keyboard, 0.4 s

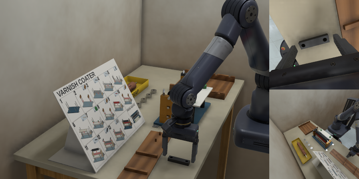R 165 680 1111, 0 100 -1, -91 0 42, 92. Base. Camera 705, 1 37 93, 100 -2 0

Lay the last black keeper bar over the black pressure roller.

> f11
